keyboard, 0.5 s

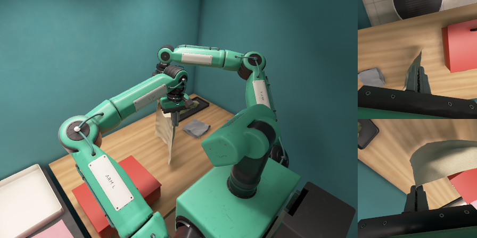R -83 537 887, -20 98 -9, 24 -4 -97, 2. L 4 545 681, 2 100 -5, -93 0 -38, 2. Base. Camera 841, 2 61 79, 100 -3 0

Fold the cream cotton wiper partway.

R> f1 L> f1 s1 k5 l2
